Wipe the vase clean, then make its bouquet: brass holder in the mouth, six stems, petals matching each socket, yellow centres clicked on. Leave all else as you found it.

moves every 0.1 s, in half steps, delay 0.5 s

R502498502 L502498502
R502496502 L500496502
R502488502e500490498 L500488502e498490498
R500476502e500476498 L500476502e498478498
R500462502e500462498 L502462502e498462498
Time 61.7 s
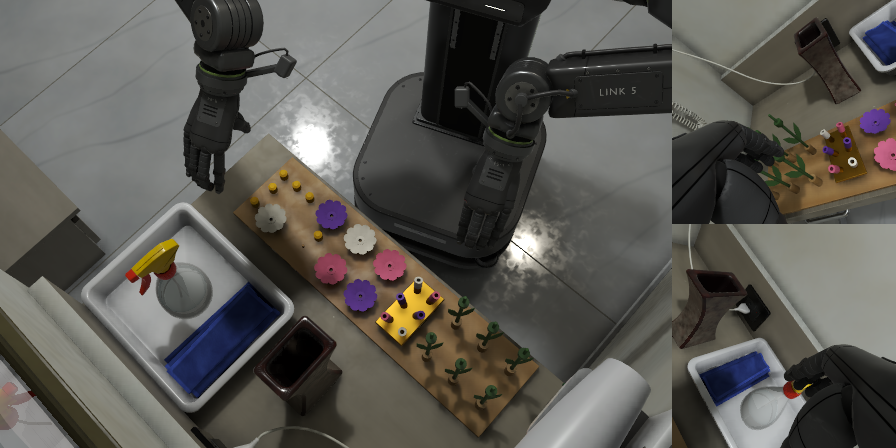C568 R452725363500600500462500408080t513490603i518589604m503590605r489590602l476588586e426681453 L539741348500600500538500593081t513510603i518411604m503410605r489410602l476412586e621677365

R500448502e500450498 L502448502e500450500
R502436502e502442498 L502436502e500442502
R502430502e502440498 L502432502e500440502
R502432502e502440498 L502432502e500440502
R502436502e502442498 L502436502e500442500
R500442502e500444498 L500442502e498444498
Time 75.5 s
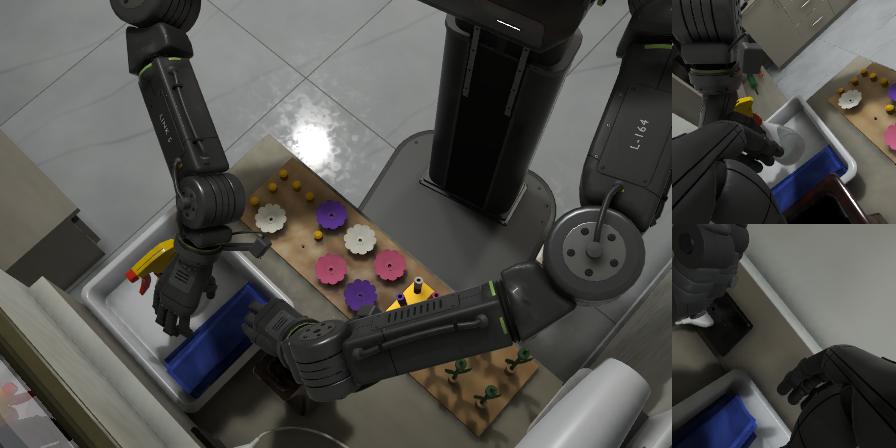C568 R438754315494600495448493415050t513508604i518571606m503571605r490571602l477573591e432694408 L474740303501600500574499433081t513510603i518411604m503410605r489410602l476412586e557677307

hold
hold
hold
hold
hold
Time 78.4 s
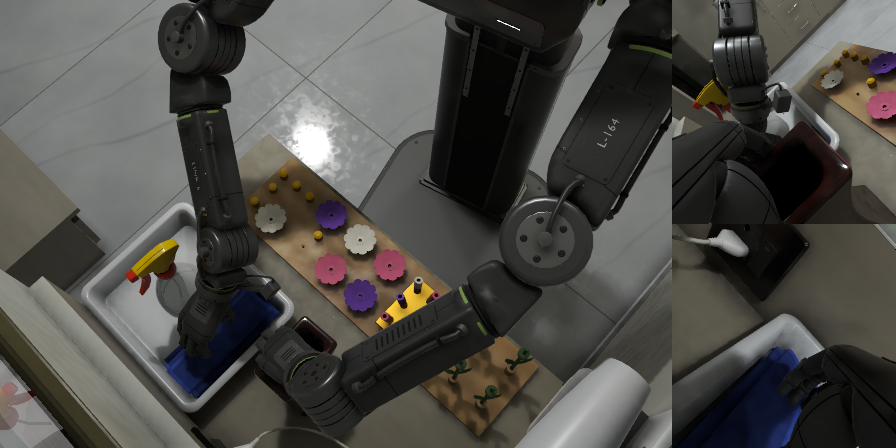C568 R438785314500600500441500419050t513508604i518571606m503571605r490571602l477573591e444707401 L475754297500600500570500428056t514494605i518425606m503426605r489426602l477424591e549685314

hold
R502502502 Lt497463491m501510499r501505500l502502501
R502506502
R502510502
R502512500 Ll501501500
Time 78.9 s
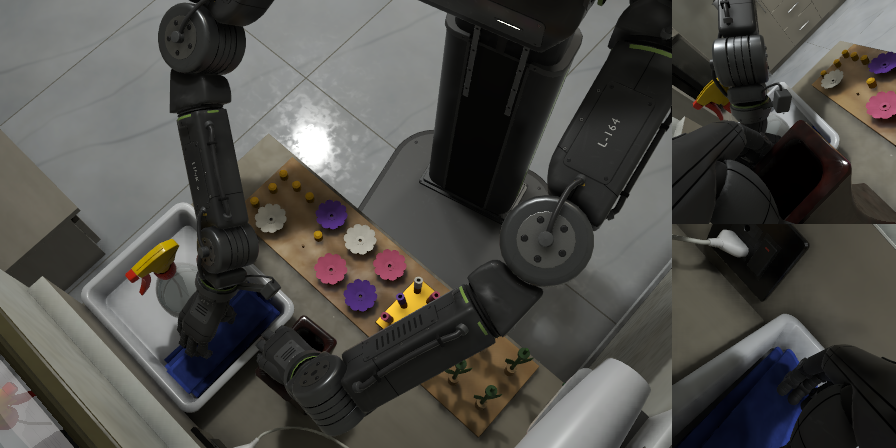C568 R438785314500600500441500419050t513508604i518571606m503571605r490571602l477573591e444706401 L475754297500600500570500428055t515493605i517425605m503426605r489427602l476423591e549685314

R502512500 Ll501504501
R502512500
R502512502
R500512502
R502512502
R502512502
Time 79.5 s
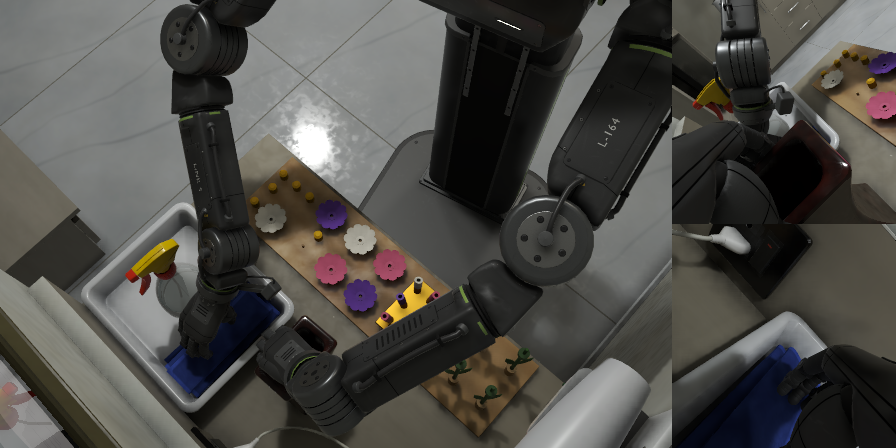C568 R438787314500600500441500419050t513508604i518571606m503571605r490571602l477573591e446707400 L475754297500600500570500428056t514493605i518425605m504426605r490426602l478423591e549685314

R502498502
Ri500500499
hold
hold
Ri500499500
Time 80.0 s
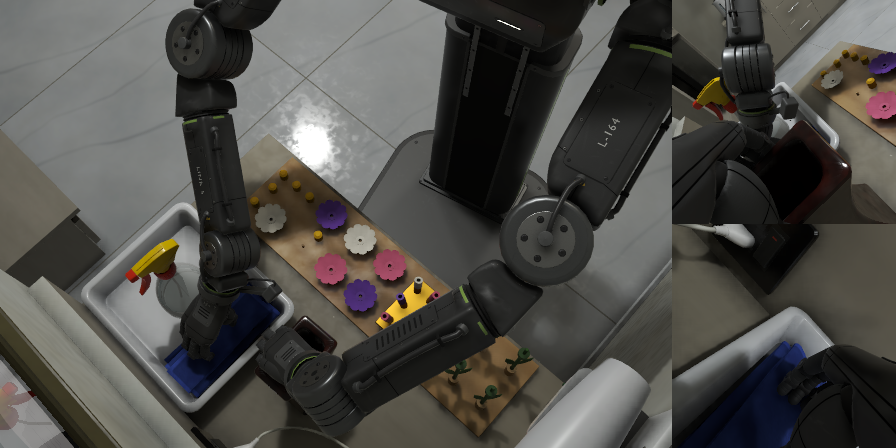C568 R438789314500600500441500419050t512508604i518571606m503570605r490571602l477573591e447708399 L475754297500600500570500428056t514493605i518425605m504426605r490426602l478424591e549685314

hold
hold
Rt500502500i500497500m500499500r500498500l500497500 Lt497463491l500503501
Rt500505500i500494500m500495500r500495500l500494500
Rl500494500
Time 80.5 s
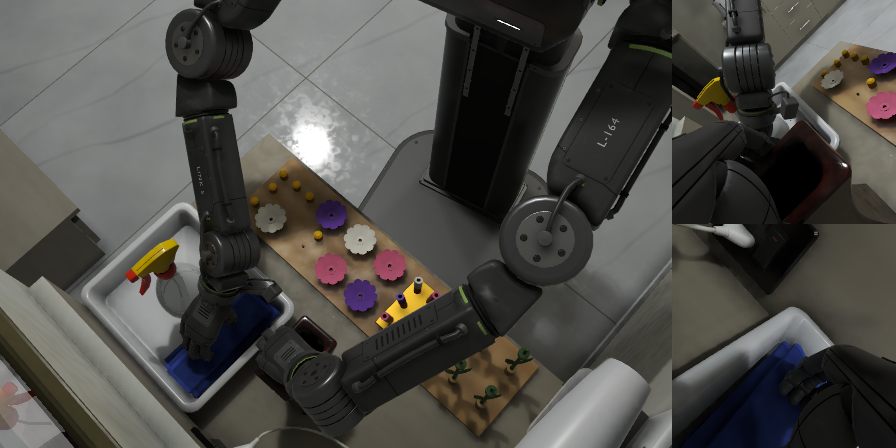C568 R438789314500600500441500419049t512508604i518571605m503571605r490571602l477573591e447708399 L475754297500600500570500428056t514493605i518425605m504426605r490426602l478424591e549685314

Rt500505500i500495500m500495500r500495500l500494500
R502502502t500504500i500495500m500495500r500495500l500494500
Rt500504500m500495500r500495500l500494500
R502500502t500504500i500496500m500495500r500495500l500494500
Rt500505500i500496500m500495500r500495500l500494500
Rt500505500m500495500r500495500l500494500
R500502500t500505500i500496500m500495500r500495500l501495500
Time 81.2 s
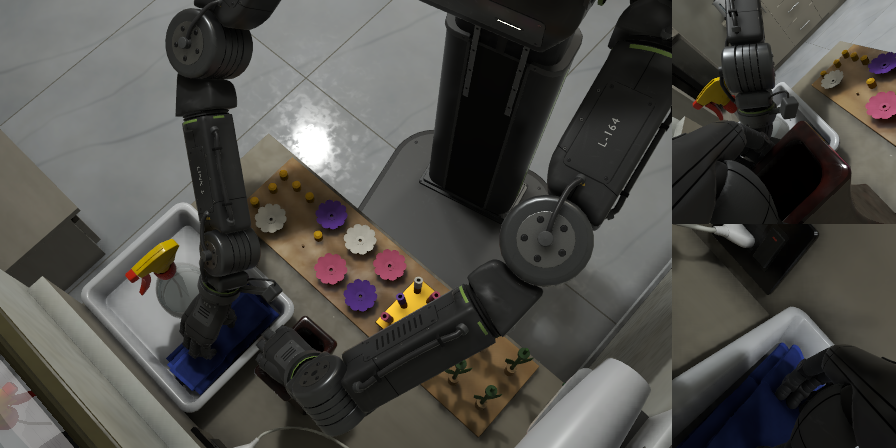C568 R438789314500600500441500419038t512513605i518564605m503565605r490564602l477564591e447708400 L475754297500600500570500428056t513493605i518425605m504425605r490426602l477423591e549685314

Rt500505500m500495500r500495500l501495500
R502500500t500505500i500497500m500495500r500495500l500495500
R502500502t500506500i500497501m500495500r500495500l500496500
Rt500506500i500497501m500495500r500495500l500496500
Rt500506500i500496500m500495500r500495500l500496500
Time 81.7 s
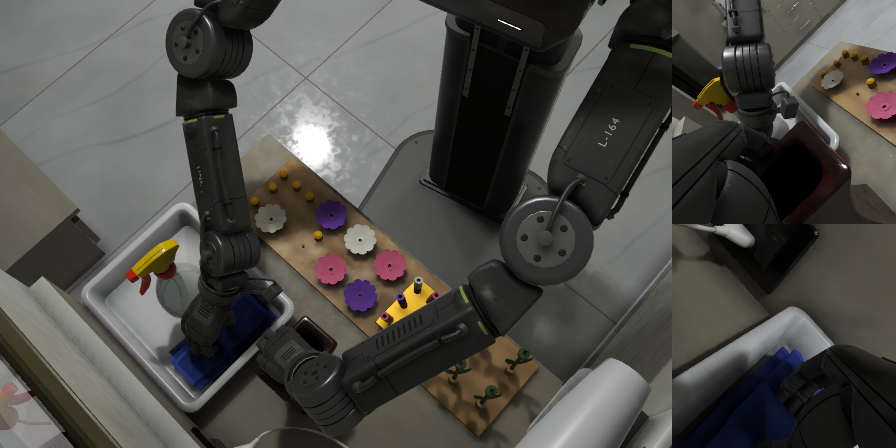C568 R438789314500600500441500419028t512518605i517559605m503558605r490557602l476556591e447708400 L475754297500600500570500428056t513493605i518425605m504425605r490426602l477423591e549685314

Rt500506500i500494500m500495500r500494500l500496500
Rt500507500i500494500m500494500r500494500l500495500
Rt500508499i500494499m500494499r500494500l500495500
Rt501504499i500492499m500493499r500494500l500495500
Rm500496499r500494499l500496500 L502498502
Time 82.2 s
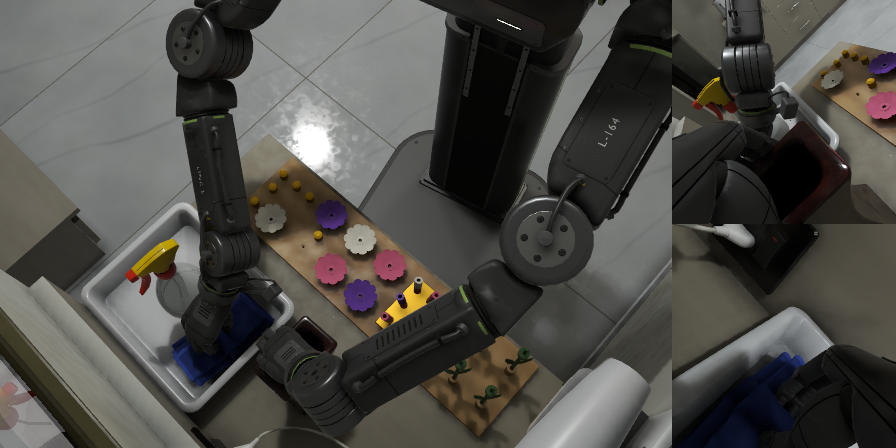C568 R438789314500600500441500419014t512525605i517553606m503551606r490549602l477548592e447708400 L475754297500600500570500428056t513493605i518425605m504425605r490426602l477423591e549685314

R502500502i500492499m500498499
Rt500507499m500497499r500498499
Rt501513497i500494498m500496498
Rt502520495i499492497m500494498r500499500 Lt499463491l501502501
Rt502524492i499489495m501493497
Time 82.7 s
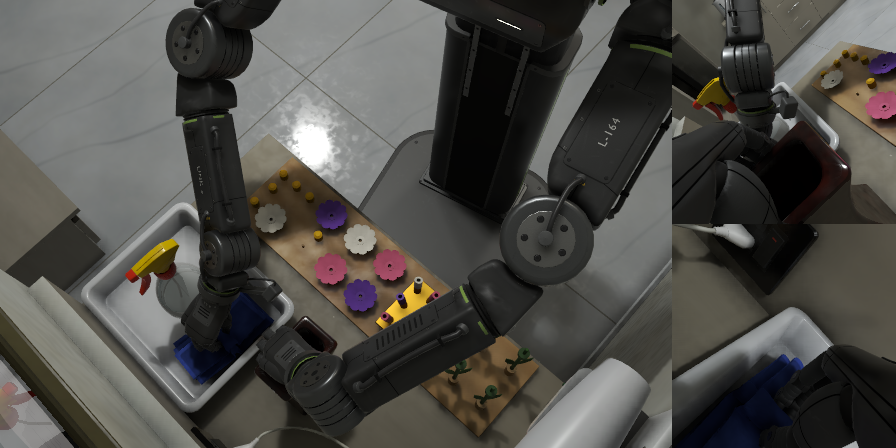C568 R438788314500600500441500419010t512524606i518547606m503547607r489541603l476541592e447708400 L475754297500600500570500428056t513493605i518425605m504425605r490426602l477423591e549685314

hold
Ll501500500
Ri499488496
Rt502522493
hold
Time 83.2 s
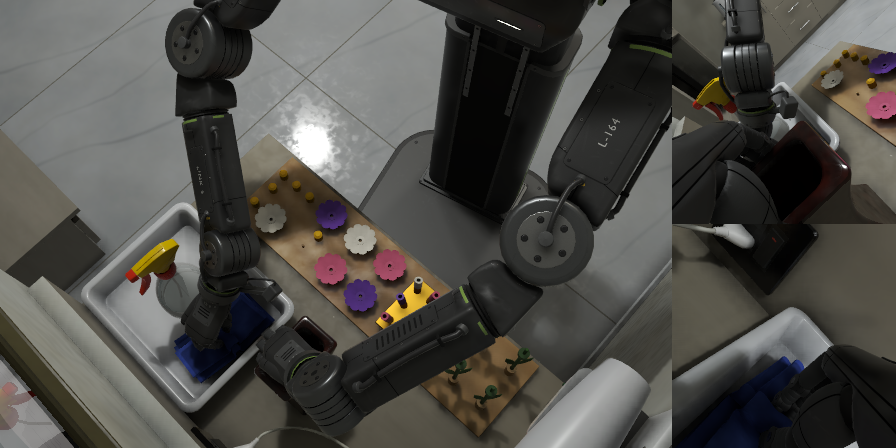C568 R438788314500600500441500419008t512525606i518546606m503546606r489539603l476540592e446708400 L475754297500600500570500428056t513493605i518425605m504425605r490426602l477422591e549685314

hold
R502478502 L502476502
R502452500 L504450502498502500500
R502416500m500492497 L504420504496506500500
R502388502 L508402508492512500500
R502370504e449450519 L515406513484520499500t501463491i499520498r500505500l500501500
R502362504500502498500e451444515 L517422515478530499500
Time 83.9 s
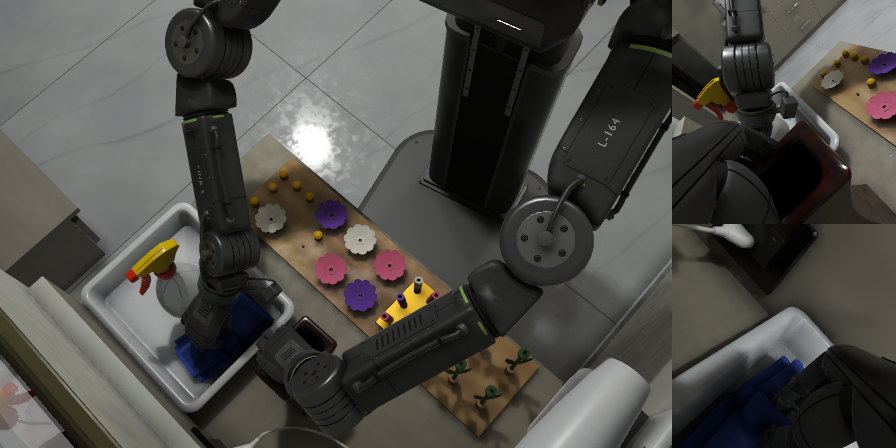C568 R438788314500600500441500419008t512525606i519546607m504546606r489539603l476540592e446708400 L475753297501600500570500428056t512493605i518425605m504425605r490426602l478421590e549684314

R504360504500504494500 L519442517474536497500
R508360504499506488500 L519456515472538497500l500502501e507456488
R514364505499508478500 L521462517472540497500e509460489
R520370507498512470500 L523464517472540497500e507458490
R524388509498516464500 L523464519472540497500
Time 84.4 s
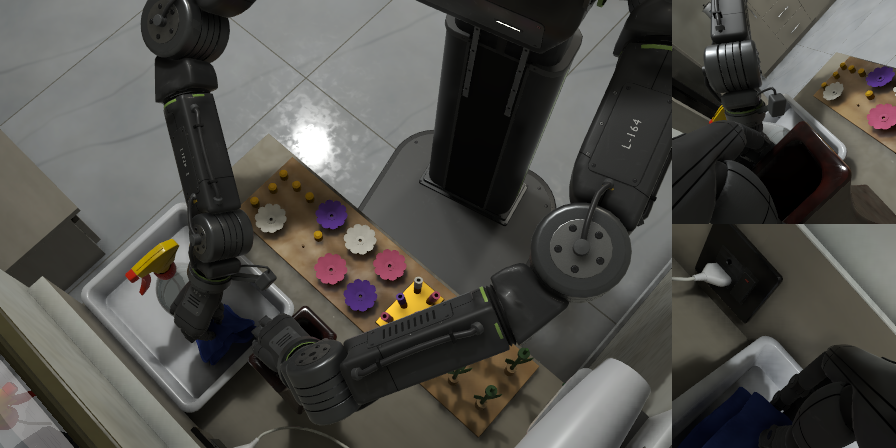C568 R438767314500600500441499419008t512525606i519546607m504546607r489539603l476540592e437700405 L476738298500600492563494422056t513493605i518425605m504425605r490426602l477421590e556675307

R526408509496518460500 L523464517472540497500
R528430508496520456500 L523464517470540498500
R528446508496520456500 L521466517470540498500
R531456510496520456500 L521466517470540498500
R529460510496520456500 L523466515470540498500
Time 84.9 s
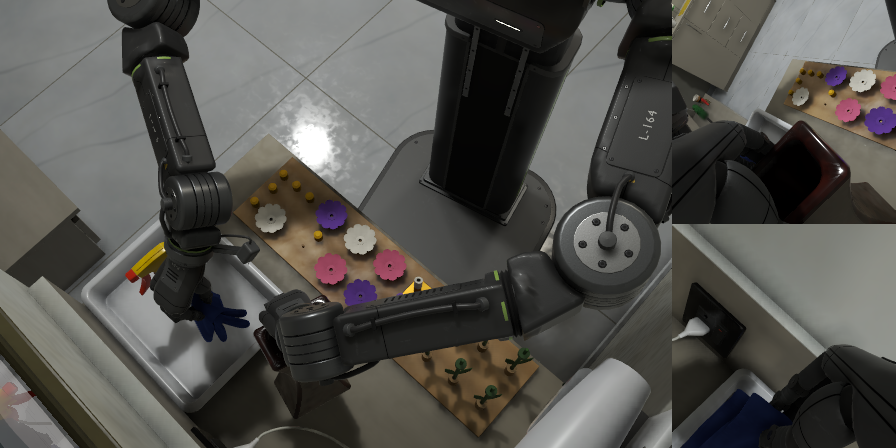C568 R441741315514599498436507423008t512525606i519546607m504546607r489539603l476540592e430691408 L480730300497596473539477411056t513493605i518425605m504425605r490426602l477422590e558666304

R529462510496520456500 L523466515472538497500e508460498
R529462510496520456500 L523464515472538497500
R531464510496522456500 L523466517470540498500
R531466512496522456500e497502518 L523466517470540498500
R531464512496520456500 L523466515470540498500
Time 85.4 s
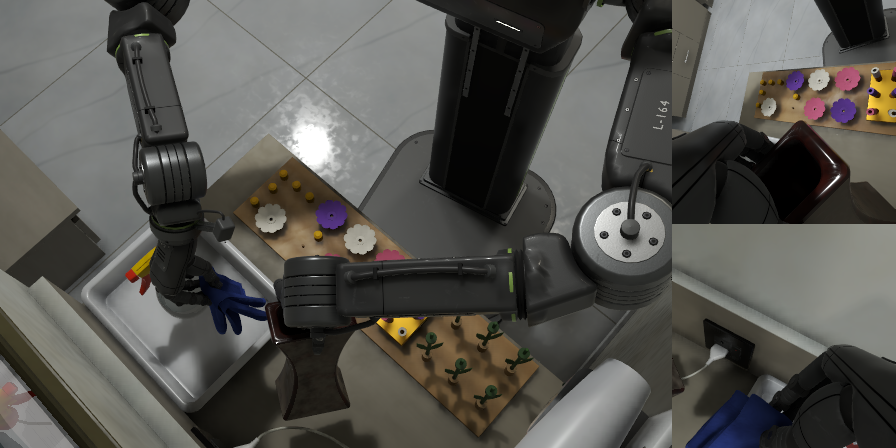C568 R447730316542590490431525432008t511525606i519546606m504546607r489539603l476540592e428689411 L483724302488589456513458410056t513493605i518425605m504425605r490426602l477422590e561659303

R531464510496520456500 L523466515470540498500
R531466510496520456500 L523468515470538498500e508454504
R531464510496520456500 L523470513472536497500e508448506
R533466512496520456500 L521474511476530499500t499464491i500521498r501505500l501500500e504450508
R533464512494520456500 L517480509482524499500
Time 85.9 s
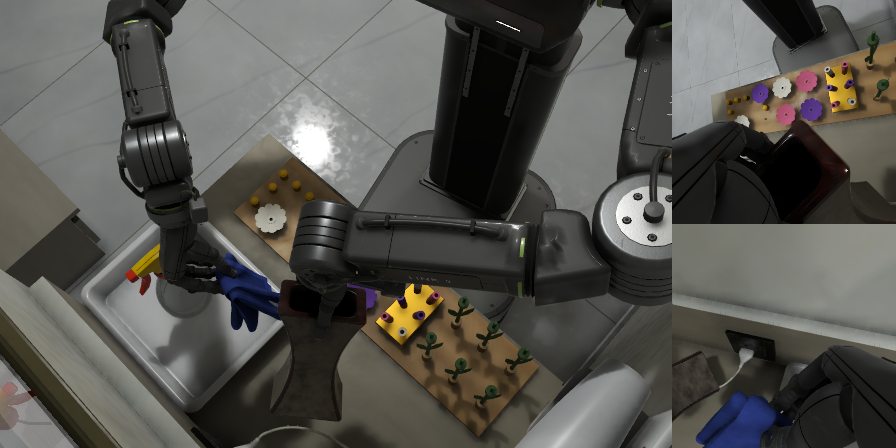C568 R453723317562576480431541441008t511525606i519545606m504546607r489539603l476540592e428690414 L487718305477580445491442419056t513493605i518425605m504425605r490426602l477422590e563653303

R533466512494520456500 L510486507
R535466510496520456500
R538470508496520456500 L504494502
R546472502496518460500
R552482495496514470500
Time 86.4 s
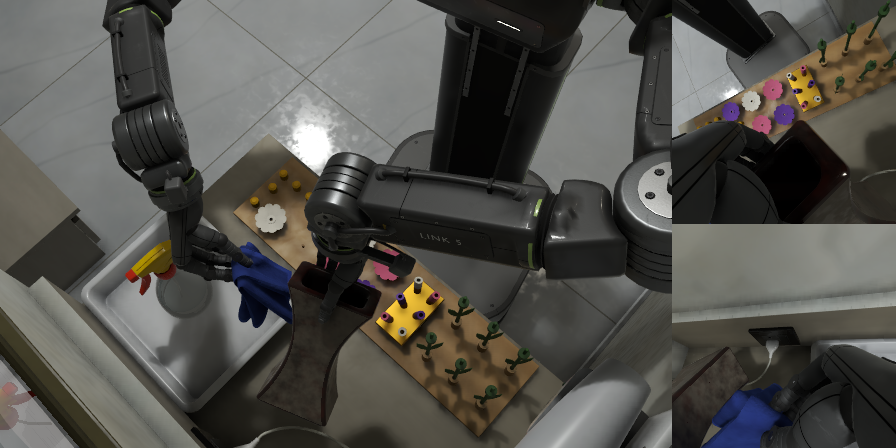C568 R459716319578553468439559448008t511525606i519545606m504546607r489539603l476540592e428691419 L490712306463570438472428436056t513493605i518424605m504425605r490425602l477421590e565644303

R552490489 L502496502498500502500
R540496490
hold
R510498497500500498500
hold
